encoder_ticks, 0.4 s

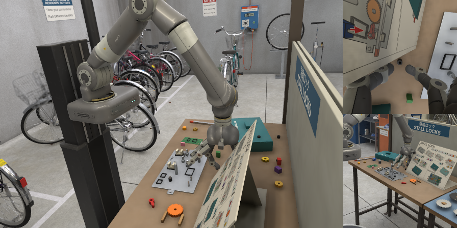R joints -1 45 -1 101 -8 40 159, 611 7 49, -1 0 -100, -98 -17 1, 25, tips 0 -25 176, 30 125 157, 0 23 178, -30 125 157. Torso joints 852. Base. Camera 857 -758 599, -47 80 -38, 88 47 -10
2032,2564,2035,3198,1953,2499,3855,25,0,-25,176,30,125,157,0,23,178,-30,125,157,852,0,0,2048

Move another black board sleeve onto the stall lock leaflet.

2030,2567,2031,3203,1962,2484,3854,26,0,-26,176,30,125,157,0,23,178,-30,124,156,852,0,0,2048
